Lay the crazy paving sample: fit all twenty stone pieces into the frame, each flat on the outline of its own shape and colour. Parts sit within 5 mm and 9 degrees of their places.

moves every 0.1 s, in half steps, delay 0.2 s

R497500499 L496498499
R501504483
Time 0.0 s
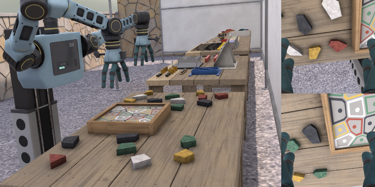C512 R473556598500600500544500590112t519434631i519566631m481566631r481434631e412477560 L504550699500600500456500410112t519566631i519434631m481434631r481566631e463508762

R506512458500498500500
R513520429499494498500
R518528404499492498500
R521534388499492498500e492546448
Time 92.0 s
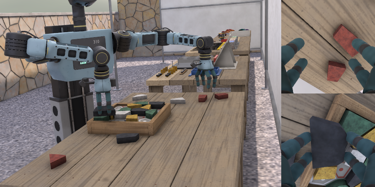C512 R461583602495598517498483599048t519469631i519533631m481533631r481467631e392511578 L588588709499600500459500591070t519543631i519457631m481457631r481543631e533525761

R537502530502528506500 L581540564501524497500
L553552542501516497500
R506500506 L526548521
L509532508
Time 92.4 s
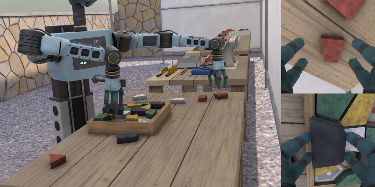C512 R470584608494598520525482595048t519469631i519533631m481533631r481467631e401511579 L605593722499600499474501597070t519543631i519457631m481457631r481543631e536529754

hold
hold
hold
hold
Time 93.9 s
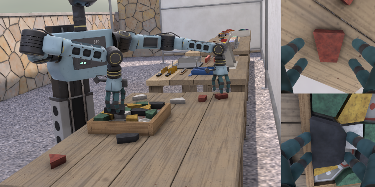C512 R470585609495598520526482595048t519469631i519533631m481533631r481467631e401511579 L607601723500600500477500597067t519541631i519458631m481458631r481542631e537532752

R496534501m500493499r500507499 Lt500495500m500504500
R496526501i500493499 Lt500495500i500505500m500505500r500495500
R496514501t500504499 Lt500495500i500505500m500505500r500495500
Lt500495500i500505500m500505500r500495500
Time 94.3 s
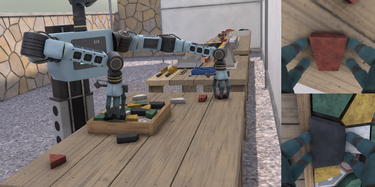C512 R470591609495598520526482595048t519469631i519533631m481533631r481467631e402514579 L607606724500600500477500597056t519535631i519463631m481463631r481537631e537533751

L497498499t500495500i500505500m500505500r500495500
Lt500501500i500505500m500505500r500495500
Lt500501500i500500499m500505500r500494500
R497498499 Lm500506500r500494500
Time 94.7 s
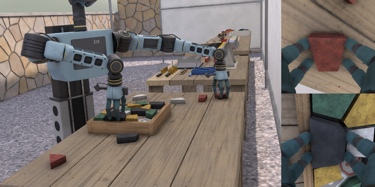C512 R470592609495598520526482595048t519469630i519533631m481533631r481467631e402515579 L607606724500600500477500597048t519531631i519466631m481468631r481532631e537533751

R496500501t500502500i500497500m500497500r500503500 Lm500506500r500494500
Rt500500501i500499500m500499500r500501500 Lm500506500r500494500
R495498504t500498500i500502500m500502500r500498500 Lt500499500i500502500m500502499r500497499
R497496505t500496500i500504500m500504500r500496500 Lt500495499i500507500m500507498r500493498
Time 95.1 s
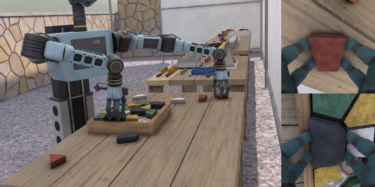C512 R470592609495598520526482595049t519468631i519533631m481533631r481466631e402515579 L607606723500600500477500597050t519532631i519466631m481473632r481527632e537533751

R497486499t500489500i500511500m500511500r500490500 Lt500493499i500511499m500511497r500489497
R502466487t500489500i500511500m500511500r500490500 Lr500489497
R507454462499498498500 L496484501m500511497
R517454434495492497500 L496464501
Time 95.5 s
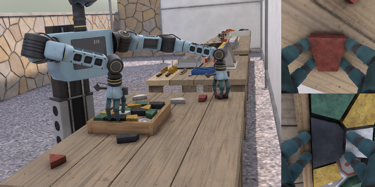C512 R470591609495598520526482595062t519461631i519539631m481539631r481461631e402514579 L607606723500600500477500597047t519531631i519468631m481474631r481526631e537533751

R523466409490486495500 L495434497
R527478395482478491500t500499500 L489406491500502500500
R530490390476472491500 L475396474500514500500
R529502388474468490500 L456402453498534501500
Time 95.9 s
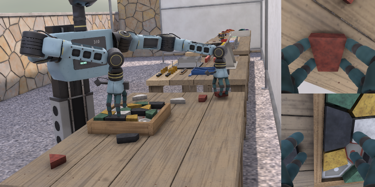C512 R473584597496598517520484597073t519456631i519545631m481545631r481455631e401512579 L607599723500600500477500597047t519531631i519468631m481474631r481525631e537531753

R524524404477472493500 L436426432496556501500
R517556429482482495500 L421456416496572501500
R510576459489490497500 L411478411494580502500
R502578480e520528502 L404492409494584502500
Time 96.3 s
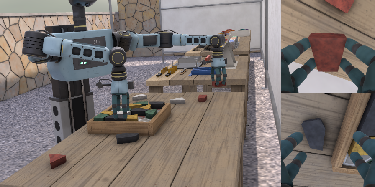C512 R478586580499600504504496600074t519455631i519545631m481545631r481455631e404514579 L600585715500600499498501600047t519531631i519468631m481474631r481525631e535527758

R498562494 L402496410492584502500
L398498411492584502500
L397500413492584502500
L395500416492584501500
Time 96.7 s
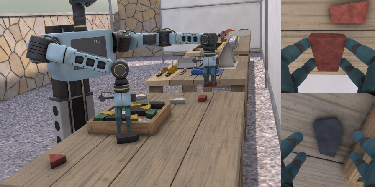C512 R479598576499600501501499600074t519455631i519545631m481545631r481455631e407518580 L585583700499600496544504590047t519531631i519468631m481474631r481525631e534526759

L394498418492584501500
L392498419491586499500e513506481
L389498422491586499500e515506476
L388498425491584497500
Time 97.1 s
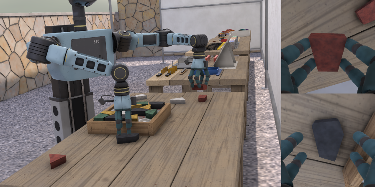C512 R479599576500600500501500600074t519455631i519545631m481545631r481455631e407518580 L568583686497600494580506559047t519531631i519468631m481474631r481525631e535527757

L386498427491584497500
L385498430491584497500
L384498434491584497500
L381498437491582497500
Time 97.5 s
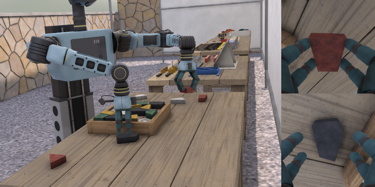C512 R479599576500600500501500600074t519455631i519545631m481545631r481455631e407518580 L550583673495600491599506514047t519531631i519468631m481474631r481525631e537528753

L380498442489582497500
L379498444488582495500
L380498446487584494500e518520431
R498500501 L379498449489584493500e517522423
